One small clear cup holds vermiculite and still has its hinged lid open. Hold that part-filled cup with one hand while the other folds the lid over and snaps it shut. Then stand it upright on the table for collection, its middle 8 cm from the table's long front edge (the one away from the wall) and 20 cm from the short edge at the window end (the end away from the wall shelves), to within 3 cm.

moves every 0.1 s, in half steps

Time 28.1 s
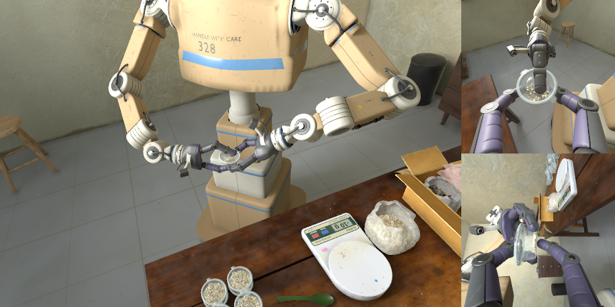C540 R484640408597508477492600502027t500464646i500507645e400606475 L484638407416551519522500598039t500527645i500472646e593603416

R500484503t500493500i500529500
R498486503t500500501i500519501
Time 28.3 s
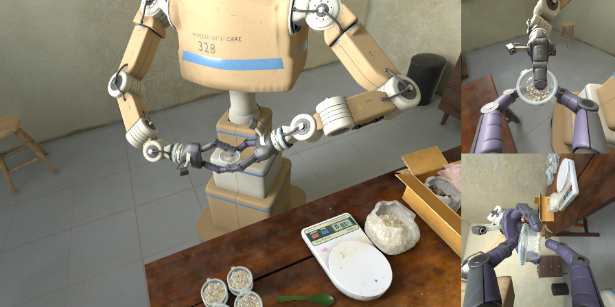C540 R485639408597508477492600502052t500457646i500525646e399606475 L484638407416551519522500598039t500527645i500472646e593603416

R498490503t500507500i500506500 Le501486488
Rt500509500i500500501 L498498503500502500500e506474482
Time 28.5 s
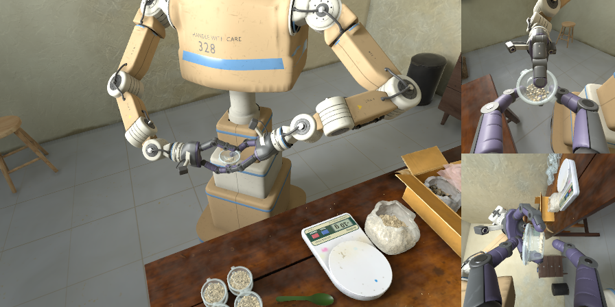C540 R484638408597508477492600501056t500460646i500532646e398606475 L484638407416551519522500598038t500527645i500472646e594602415

Rt500509500 Le507470480
L502496501500500500500e507470483
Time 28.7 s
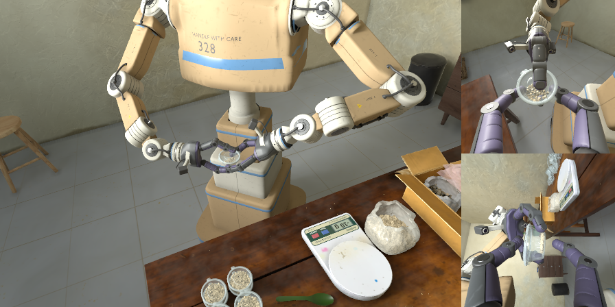C540 R484638408597508477492600501050t500465646i500532647e398606475 L484638407416551520523500597038t500527645i500472646e594599413

R484494508t500503500 L514498498500496500500e515474493
R463488513 L527498490500492500500
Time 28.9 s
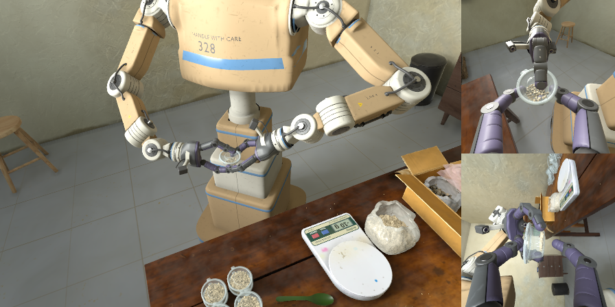C540 R483638408597508477492600502046t500468646i500531647e398606476 L485638406416551519521500598038t500527645i500472646e596596412

R445486517 L528500479500484500500
R437490518 L518502469500474500500
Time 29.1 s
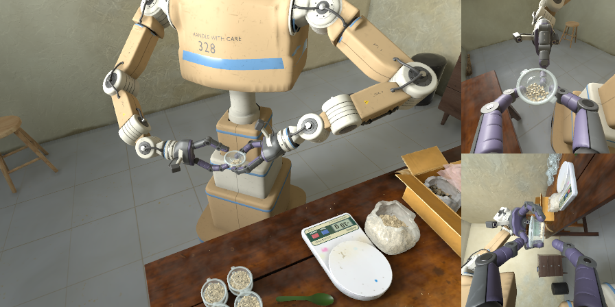C540 R477636409597508476492600502046t500469646i500531647e393605478 L489638403415551514516500599038t500527645i500472646e600594414

R437492518 L507504463500466500500
R441492516 L496506462500462500500
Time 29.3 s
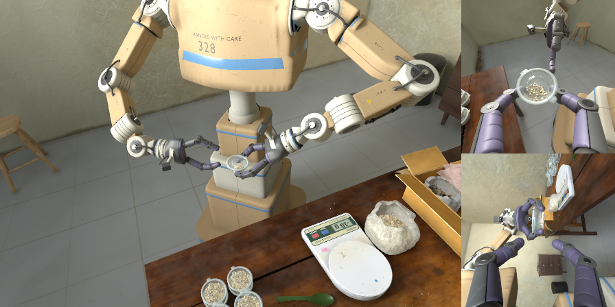C540 R472636411597508476492600502046t500469646i500531647e389603480 L490639400414551507508500600038t500527645i500472646e602594415

R449492515 L490506463498460499500
R458494514 L486508465498462499500
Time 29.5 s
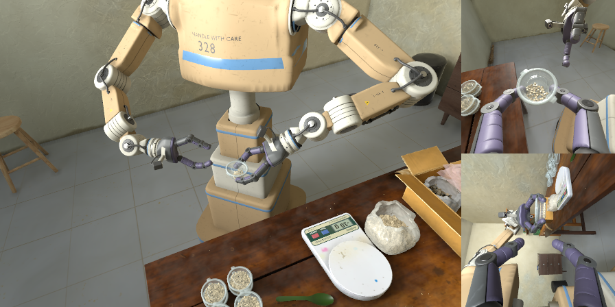C540 R465635412597508476492600502046t500469646i500531647e386602482 L489640394415551491489500599038t500527645i500472646e602596417

R461494513 L483510465500462500500
R463494513 L482510464500462500500
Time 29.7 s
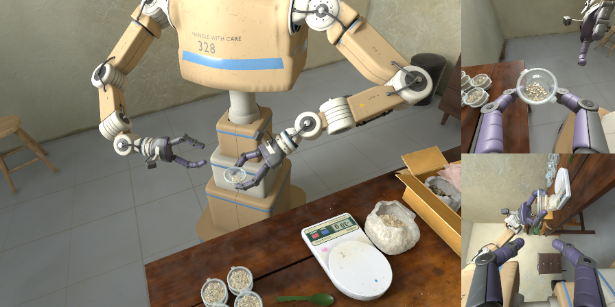C540 R462635413597508476492600502046t500469646i500531647e384601484 L487641391416551482479500598038t500527645i500472646e600600418

R467494511 L481510466498460499500
R468496509 L478512466498460499500
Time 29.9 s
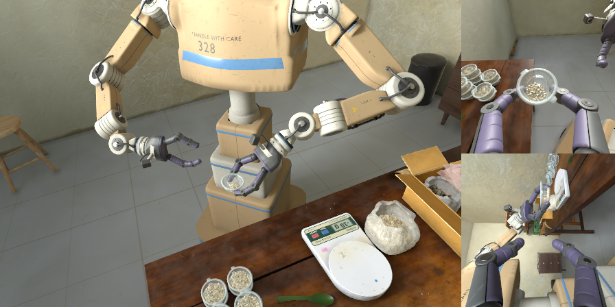C540 R457635414597508476492600502046t500469646i500531647e382600485 L485643385421552467462500592038t500527645i500472646e597604420

R471496509 L478514466500462500500
R474496508 L479516465500460500500e447552515
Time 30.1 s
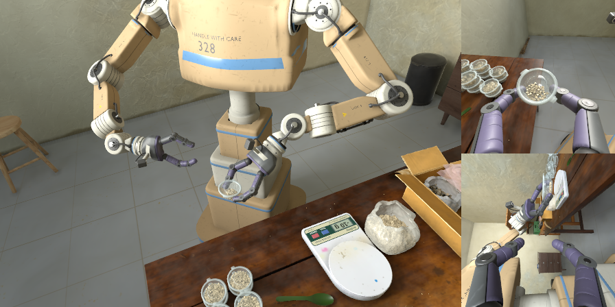C540 R454635415597508476492600502046t500469646i500531647e381599486 L483644381426552457449500586038t500527645i500472646e592610421

R477494508 L479518465498460499500e440552518
R477494508 L478518466498462499500
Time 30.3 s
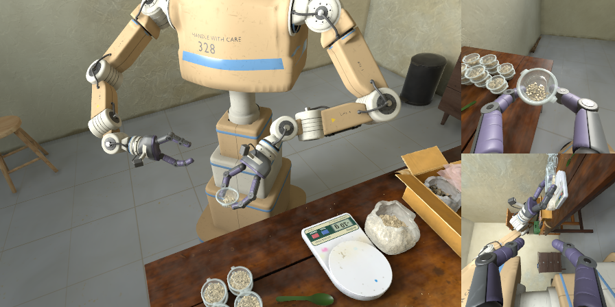C540 R452635416597508476492600502046t500469646i500531647e379598486 L481646378432552449440500580038t500527645i500472646e586615423

R480494507 L478522466500462500500
R481496509 L477526463500460500500
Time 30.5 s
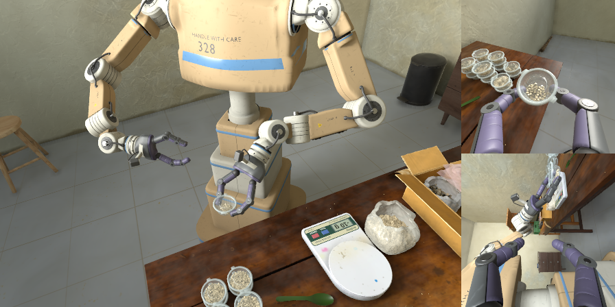C540 R449634416597508476492600501046t500469646i500531647e378598487 L478649372442552438427499568038t500527645i500472646e578620426

R484498508 L479528465500460497500
R485496507 L479530465500460497500
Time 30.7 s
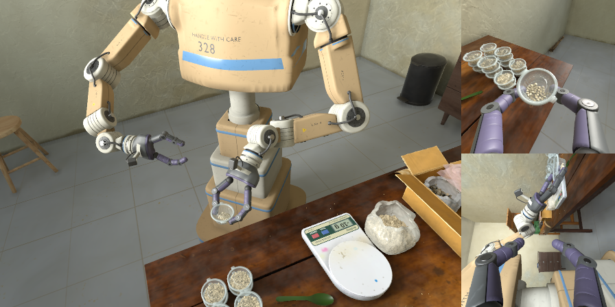C540 R447634417597508476492600501046t500469646i500531647e378597488 L476652368451553430418499557038t500527645i500472646e569624428

R486496505 L477534463498460499500
R489496504 L478540462498460499500e392500502
